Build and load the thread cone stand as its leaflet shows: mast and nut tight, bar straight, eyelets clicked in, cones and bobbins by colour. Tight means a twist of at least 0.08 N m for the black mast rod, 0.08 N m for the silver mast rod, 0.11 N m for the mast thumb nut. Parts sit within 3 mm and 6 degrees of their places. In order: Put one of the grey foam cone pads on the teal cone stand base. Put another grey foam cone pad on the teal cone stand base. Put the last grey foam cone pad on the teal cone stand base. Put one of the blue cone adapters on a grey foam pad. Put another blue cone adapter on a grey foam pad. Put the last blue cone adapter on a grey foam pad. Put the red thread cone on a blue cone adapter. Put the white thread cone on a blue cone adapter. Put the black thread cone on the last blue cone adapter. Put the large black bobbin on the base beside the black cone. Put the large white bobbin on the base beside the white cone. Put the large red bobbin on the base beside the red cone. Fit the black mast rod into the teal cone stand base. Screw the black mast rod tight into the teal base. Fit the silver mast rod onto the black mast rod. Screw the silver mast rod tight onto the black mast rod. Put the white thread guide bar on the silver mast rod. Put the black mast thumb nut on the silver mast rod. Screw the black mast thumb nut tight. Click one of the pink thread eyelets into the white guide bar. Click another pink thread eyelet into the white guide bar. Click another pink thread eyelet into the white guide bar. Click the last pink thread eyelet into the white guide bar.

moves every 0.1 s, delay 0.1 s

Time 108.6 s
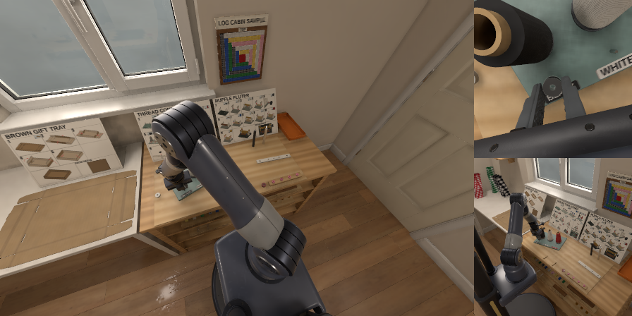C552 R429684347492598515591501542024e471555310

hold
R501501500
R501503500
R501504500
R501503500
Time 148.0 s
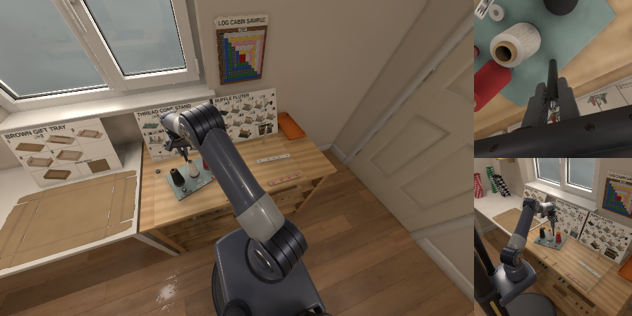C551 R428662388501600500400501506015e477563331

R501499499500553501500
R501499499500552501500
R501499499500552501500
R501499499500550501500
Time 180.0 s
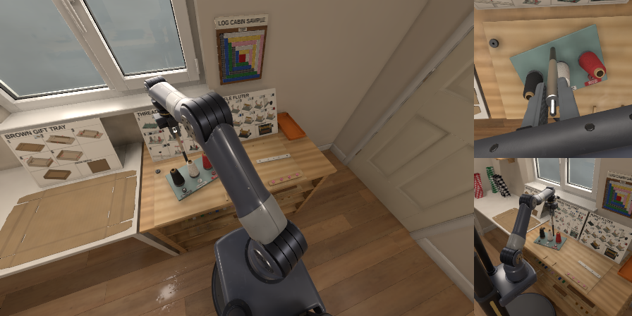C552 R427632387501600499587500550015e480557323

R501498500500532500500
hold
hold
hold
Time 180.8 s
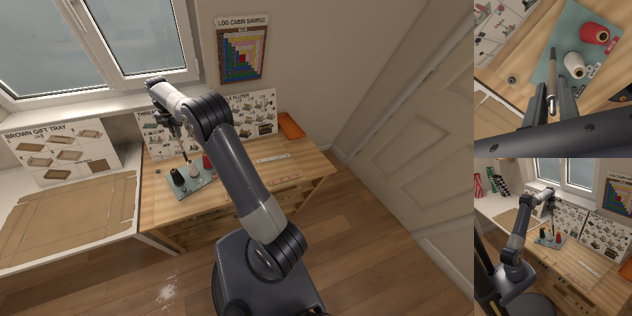C552 R427632387501600499597499474015e480557323

hold
hold
R502498500501523501500
R502498500501543501500
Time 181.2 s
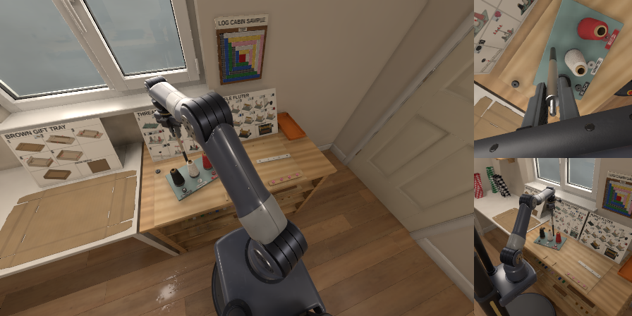C552 R427632387501600499592499460015e481557323

R502498500500531500500
hold
hold
R502498500501500500500
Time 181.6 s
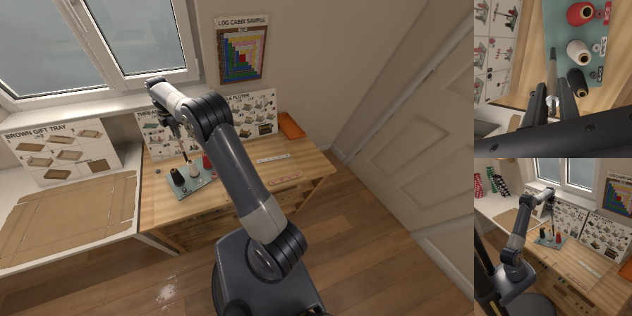C552 R427632387501600499577499436015e481557323

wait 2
R502498500500523500500
R502498500501542500500
R502498499501531500500
R502498500501512500500
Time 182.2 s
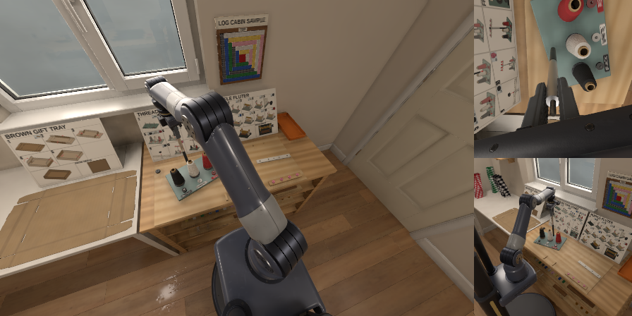C552 R427632387501600499548499413015e481557323

hold
hold
R502498500501523500500
R502498499501542500500
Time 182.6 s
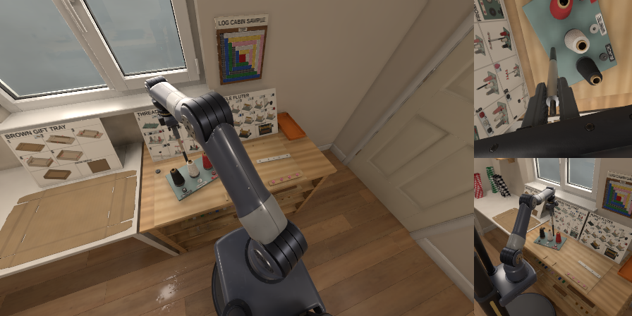C552 R427632387501600499544499410015e481557323

R502498499501531500500
R502498500501511500500
hold
hold
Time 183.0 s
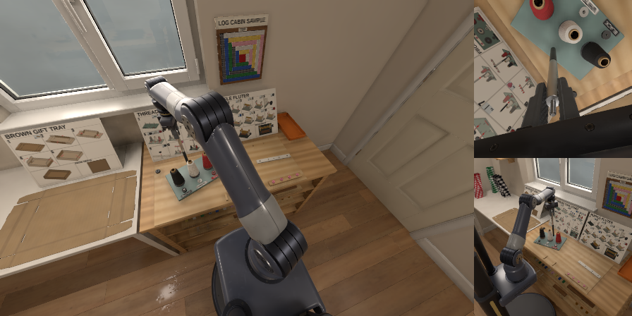C552 R427632387501600499504499400015e481557323

R502498499501523500500
R502498499501543500500
R501498499500531500500
R502498500500510500500
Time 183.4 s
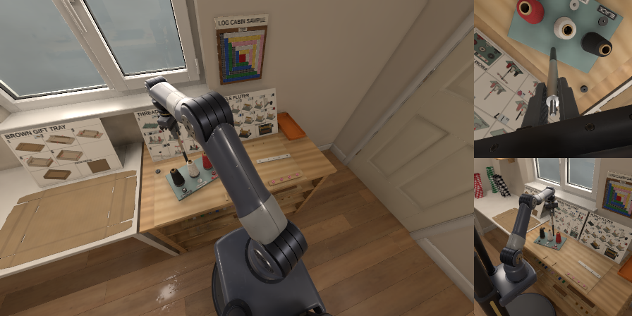C552 R427632386501600499472499404015e481556323

hold
hold
R501499499500500500500
hold
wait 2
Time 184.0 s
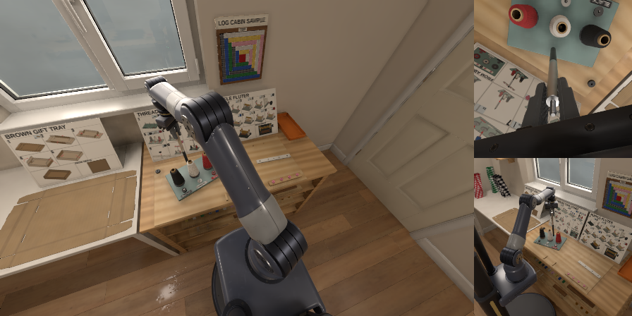C552 R427632386501600499463499407015e481557323

R502499499500500500510
R502499499500500500509
hold
hold
R501499500500499500500
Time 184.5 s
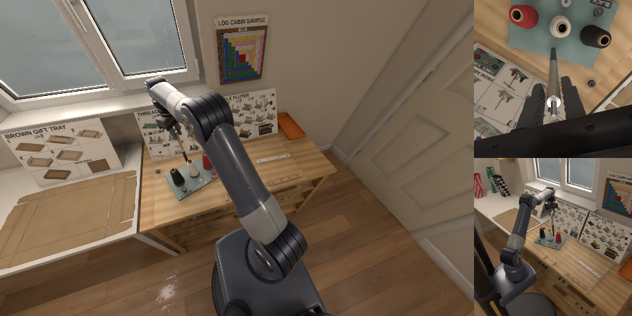C552 R427632386501600499463499407024e481557323

R501499500501484500500
R500499499501466501500
R500498499500456500500
R501498499500455500500
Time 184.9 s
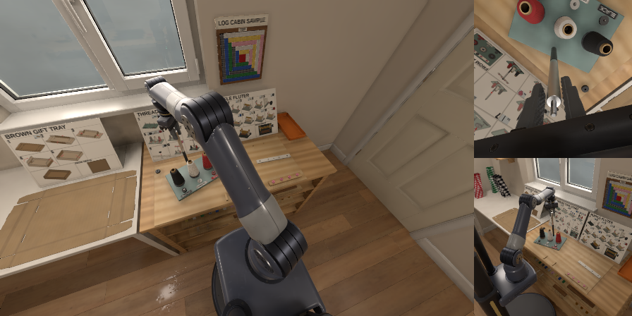C552 R427632386500600500496500400024e480557323

R501499499500469500500
R502499499500488500500
hold
R501499500500500500483
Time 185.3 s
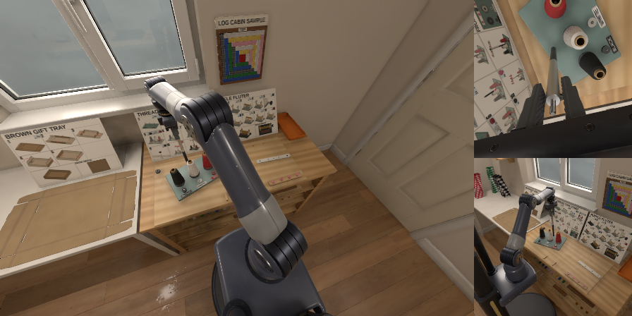C552 R427632387501600500532499405024e480557323

hold
hold
hold
hold
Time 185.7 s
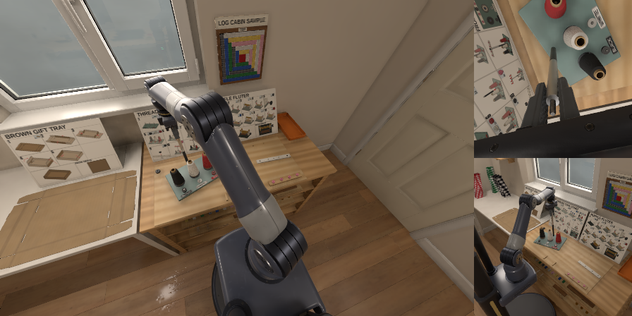C552 R427632387501600499532499405015e480557323

hold
R502499499500524501500
R502499499500543501500
R501499499500531500500
hold
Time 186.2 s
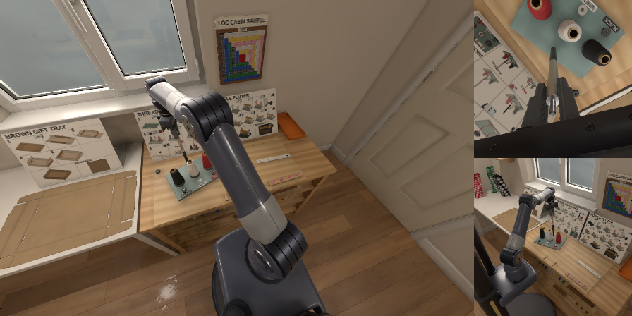C552 R427632387501600499495500400015e481557323

R501499500500502500500
hold
hold
R501499499500523501500
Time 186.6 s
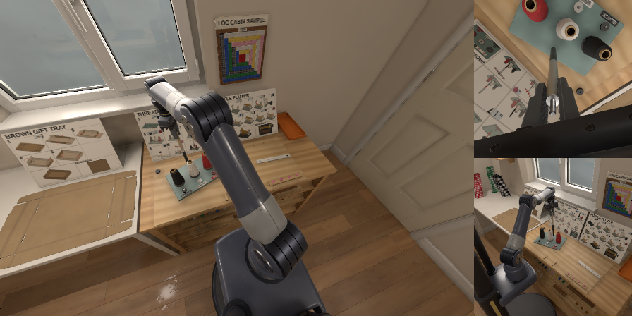C552 R427632387501600499490499400015e480557323

R501499499500542501500
R501499499500531500500
hold
hold
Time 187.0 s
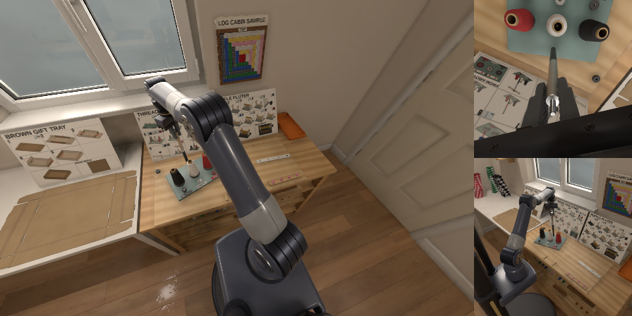C552 R427632387501600499451500413015e480557323

hold
R502499500500500501510
R502499500500500501509
R501499499
hold
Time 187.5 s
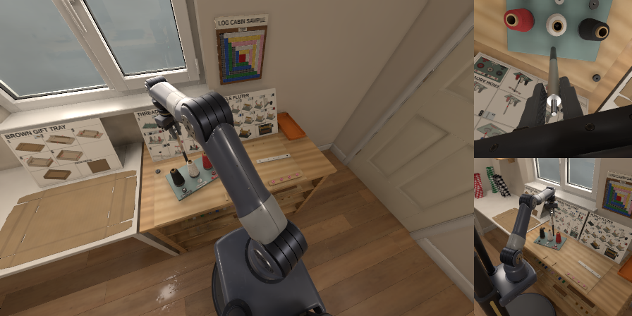C552 R427632387500600499451499413024e481557323

R501499499501492500500
R501499500501477500500
R501499499500466500500
R502499499500463500500
